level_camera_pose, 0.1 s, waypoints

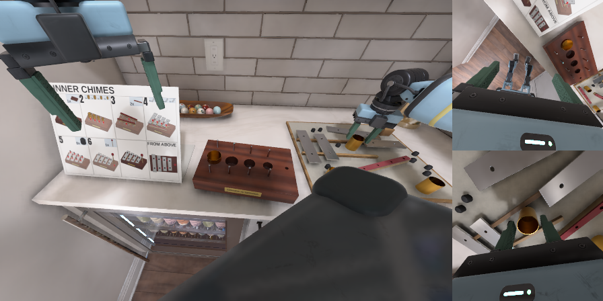R 509 374 446, 1 100 0, 91 0 -42, 51. L -167 121 211, 0 100 0, 86 0 51, 110. Base. Camera 440, 0 71 71, 100 0 0
R627594362501600500591500458051 L458530303500600500586500551110 B500500500

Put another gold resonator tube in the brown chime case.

R627593361501600501591500458037
